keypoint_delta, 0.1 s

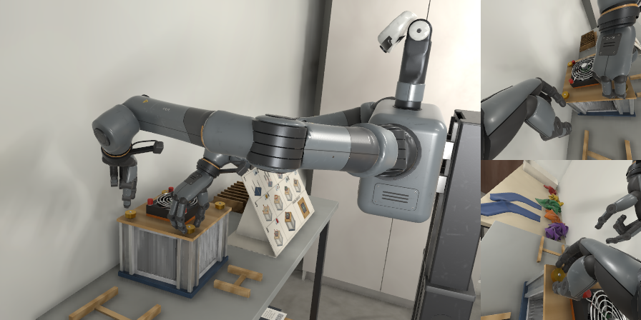R -98 500 1055, 0 100 1, -79 0 -62, 27, tips 13 25 123, 26 69 125, 6 68 125, -14 43 57. L -244 415 1009, 0 100 0, 17 0 -99, 19, tips 17 -21 124, 26 -71 126, 6 -44 75, -13 -41 66. Base. Camera 697, 2 29 96, 100 -6 0

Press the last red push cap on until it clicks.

R500502501492501521506500475t503495500i501506500m500509499r500499505 L500500500500500495499500504t501500500i500500500m500500499r500500500 B500500500
